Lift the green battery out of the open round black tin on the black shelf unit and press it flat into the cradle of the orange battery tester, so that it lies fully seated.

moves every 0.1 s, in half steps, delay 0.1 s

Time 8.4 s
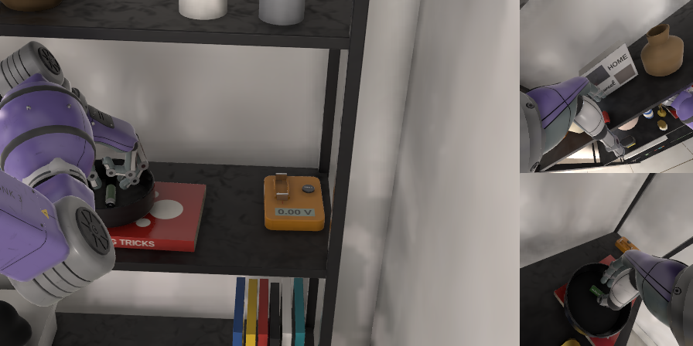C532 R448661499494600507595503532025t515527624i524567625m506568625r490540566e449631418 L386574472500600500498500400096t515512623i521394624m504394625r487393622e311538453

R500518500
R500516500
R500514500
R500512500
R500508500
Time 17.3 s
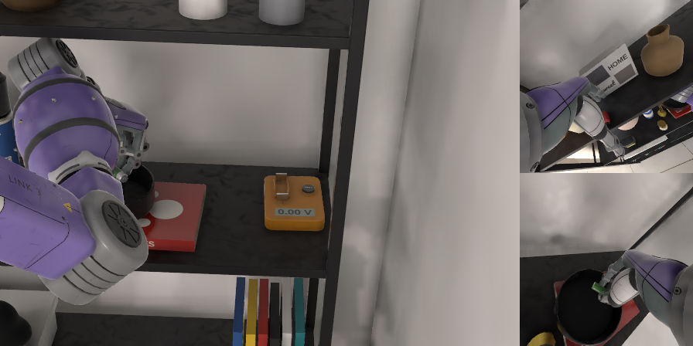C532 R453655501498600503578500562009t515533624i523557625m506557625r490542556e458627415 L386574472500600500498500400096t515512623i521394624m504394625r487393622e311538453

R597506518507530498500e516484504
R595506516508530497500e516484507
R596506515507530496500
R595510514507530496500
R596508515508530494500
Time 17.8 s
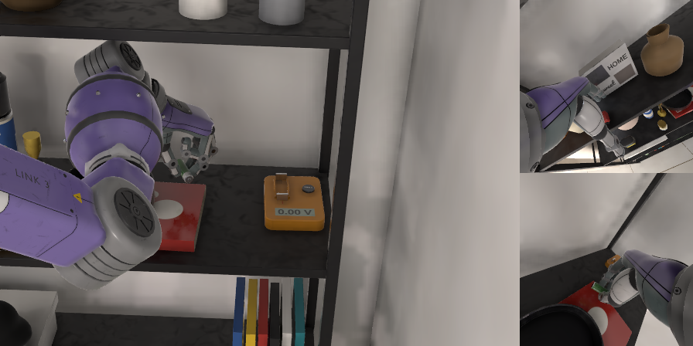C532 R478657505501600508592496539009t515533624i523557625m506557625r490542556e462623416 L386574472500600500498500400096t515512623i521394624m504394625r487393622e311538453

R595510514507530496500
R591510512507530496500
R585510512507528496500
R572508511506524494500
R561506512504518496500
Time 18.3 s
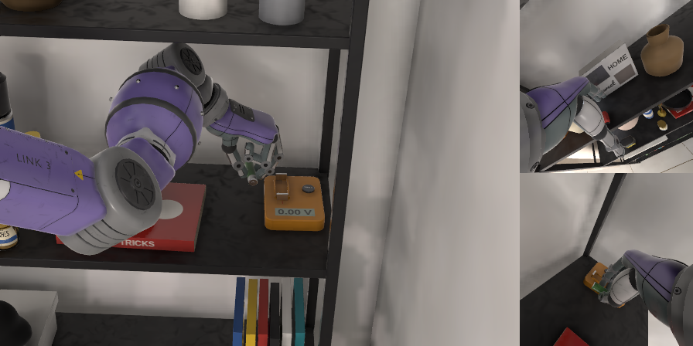C532 R503660509507599513599491512009t515533624i523557625m506557625r490542556e461618424 L386574472500600500498500400096t515512623i521394624m504394625r487393622e311538453

R548506510503514497500
R537504508503512497500
R518502504
hold
hold
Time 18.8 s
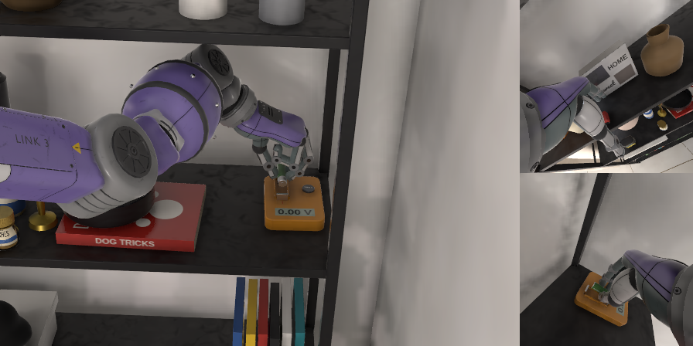C532 R513661511511598514599489502009t515533624i523557625m506557625r490542556e460612431 L386574472500600500498500400096t515512623i521394624m504394625r487393622e311538453

hold
R501506504i500495498r500501500
R502512507501500499500
R500516506
R499514501
R500508497
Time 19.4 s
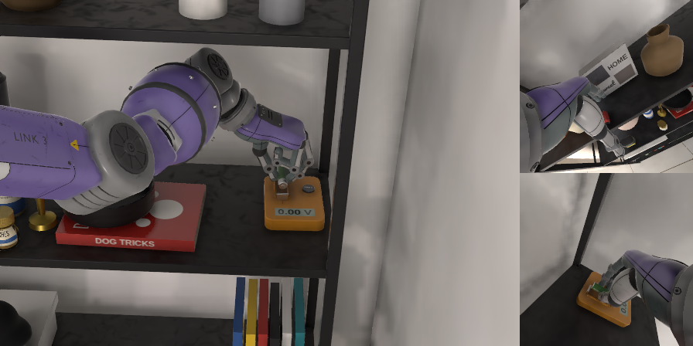C532 R513663512511598515599488502009t515533624i524557625m506557625r490543556e459611432 L386574472500600500498500400096t515512623i521394624m504394625r487393622e311538453

R501506493
R503506494
R500508497
R499508501
R499508501
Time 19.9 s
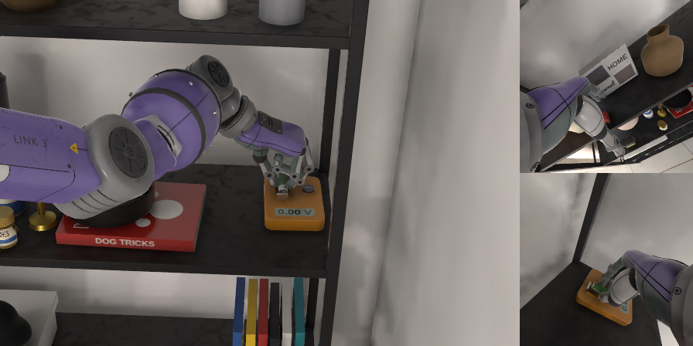C532 R513665511511598515599488502009t515533624i524557625m506557625r490543556e459612432 L386574472500600500498500400096t515512623i521394624m504394625r487393622e311538453

hold
R500502500
hold
hold
Rt501506498i499498499m500498499
Rt500499500i500499500m500499500
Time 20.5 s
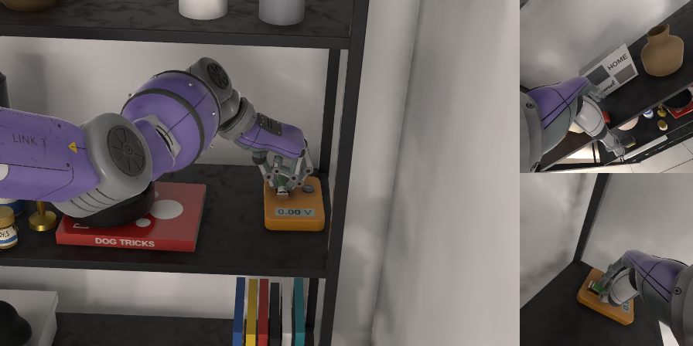C532 R513666511511598515599488502009t515533624i524557625m506557625r490543556e458612432 L386574472500600500498500400096t515512623i521394624m504394625r487393622e311538453

Ri500501500m500501500
Rt500499500i500502500m500502500
Rt500498500i500503500m500503500
Rt500497500i500504500m500504500
Rt500492500i500508500m500511501r500499504
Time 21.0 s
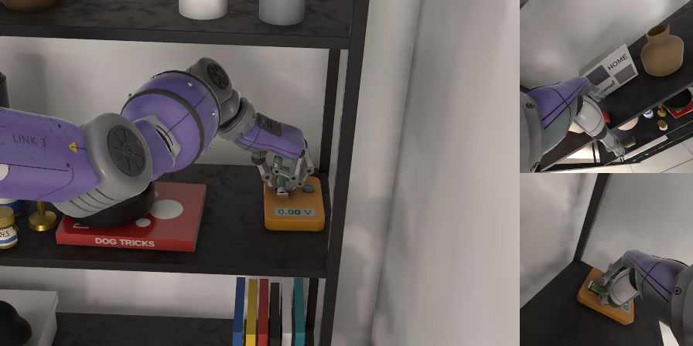C532 R513666511511598515599488502013t515531624i524560625m506558625r490543556e458612432 L386574472500600500498500400096t515512623i521394624m504394625r487393622e311538453

Rt500492500r500498506
Rt500495500m500506500r500497507
Rt500501500m500501500r500499505
R497492500497500500500i499501500r500500504
R493482502492500500500
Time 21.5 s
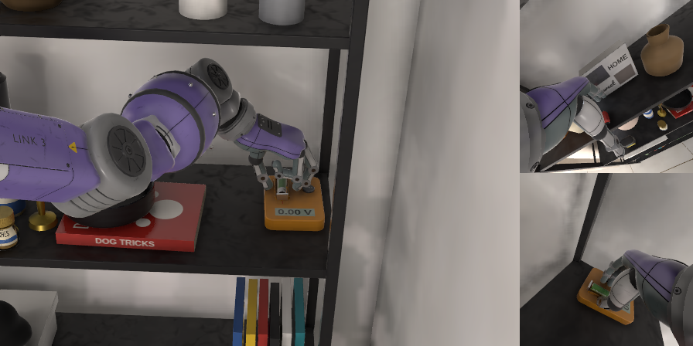C532 R513666511511598514599488502028t515524625i524567625m506568625r490540564e458612432 L386574472500600500498500400096t515512623i521394624m504394625r487393622e311538453

R483480506486502500500
R470488508482504502500
R472500506483504500500
R486506503
R496510499
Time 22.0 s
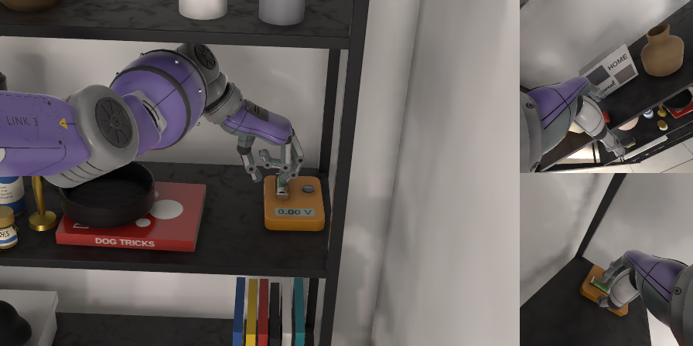C532 R508663512511599502599489501027t515526625i523567625m506568625r490541566e454607439 L386574472500600500498500400096t515512623i521394624m504394625r487393622e311538453

R500510497
R500506500
R499506501
hold
hold
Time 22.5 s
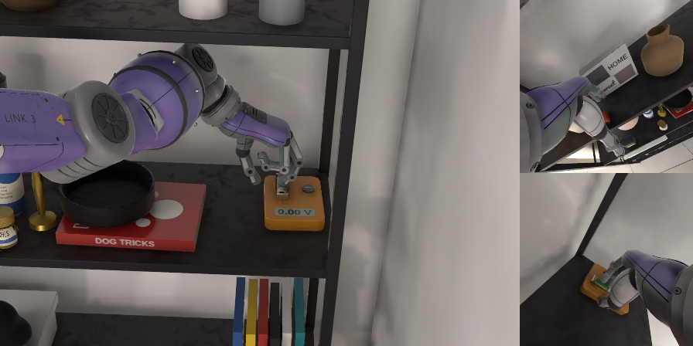C532 R508664512512599502599488501027t515526625i523567625m506567625r490541566e453606440 L386574472500600500498500400096t515512623i521394624m504394625r487393622e311538453

R500482494t500497500i500503500m500503501
R500464486t500492500i500510500m500510501
R501470456t500487500i500514500m500515500e547540434
R497490425t500483500i500516500m500517500
R497500405t500482500i500517500m500517500
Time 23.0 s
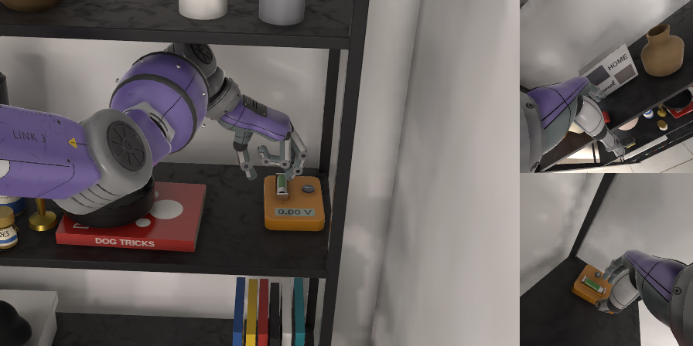C532 R508659505512599502599488501048t515516625i523579625m506579626r490541566e458611433 L386574472500600500498500400096t515512623i521394624m504394625r487393622e311538453

R497502400t500482500i500517500m500516500
R498504404t500482499i500517500m500517500
R498504407t500486498i500512499m500514499
R498504424i500507499
R497504442
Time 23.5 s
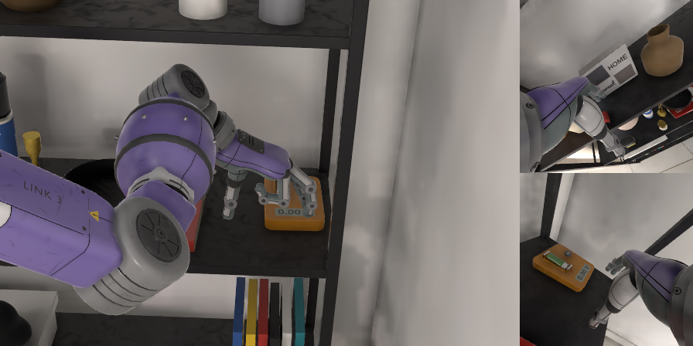C532 R506660481512599502599488501096t515490624i524604625m506605626r490541566e470622406 L386574472500600500498500400096t515512623i521394624m504394625r487393622e311538453

R498502465
R500500486
hold
hold
hold
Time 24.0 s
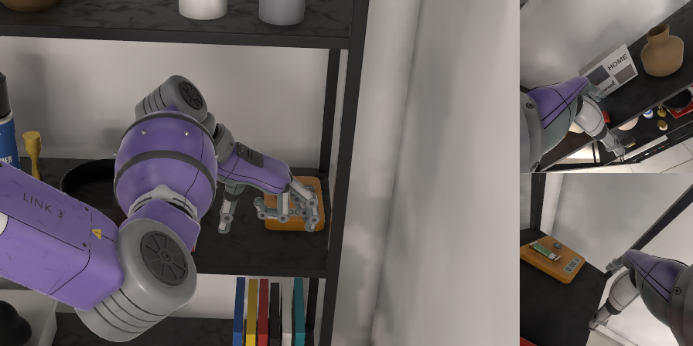C532 R506660474511599502599489501096t515488623i524606624m506606625r490541566e472623397 L386574472500600500498500400096t515512623i521394624m504394625r487393622e311538453

hold
hold
hold
hold
hold
